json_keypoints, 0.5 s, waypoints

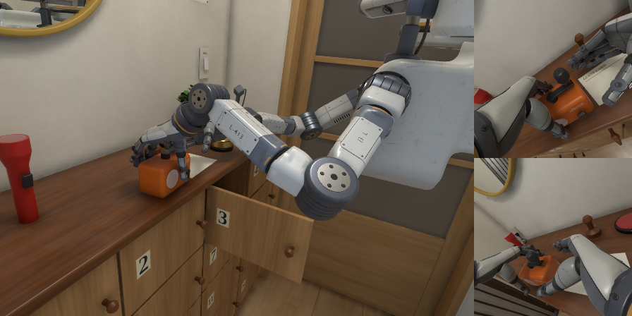R 484 279 988, -9 95 -30, 100 9 -1, 96, tips 15 -8 124, 21 102 125, 4 102 125, -12 103 122, -27 99 104. L 476 375 962, 12 -4 -99, -99 -4 -12, 96, tips 15 9 124, 21 -103 125, 4 -102 125, -12 -103 122, -27 -100 105. Camera 63 857 1245, 40 -84 -37, -89 -45 8
{"right": {"points": [494.9, 164.7, 1024.0, 426.8, 273.6, 989.0, 541.9, 283.8, 987.4], "thumb": [14.8, -8.5, 123.9], "index": [21.1, 102.2, 125.4], "middle": [4.0, 102.1, 125.4], "ring": [-12.5, 102.6, 121.7], "little": [-27.1, 99.4, 104.4]}, "left": {"points": [461.0, 379.2, 1080.7, 418.5, 372.8, 954.5, 533.5, 377.0, 968.9], "thumb": [15.4, 8.8, 124.1], "index": [21.2, -103.1, 125.1], "middle": [4.0, -102.3, 125.1], "ring": [-12.5, -102.6, 121.7], "little": [-27.4, -100.2, 104.5]}}

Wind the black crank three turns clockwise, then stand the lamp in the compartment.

{"right": {"points": [490.4, 214.4, 1002.5, 423.4, 324.1, 967.6, 538.9, 333.0, 965.9], "thumb": [15.0, -8.3, 123.7], "index": [21.0, 102.3, 125.5], "ring": [-12.6, 102.7, 121.6], "little": [-27.0, 99.4, 104.4]}, "left": {"points": [459.0, 379.1, 1110.8, 416.5, 372.7, 984.7, 531.5, 376.8, 999.1], "thumb": [15.4, 8.8, 124.4], "index": [21.3, -102.6, 124.9], "middle": [4.0, -102.3, 125.0], "ring": [-12.5, -102.8, 121.7], "little": [-27.8, -101.5, 103.8]}}
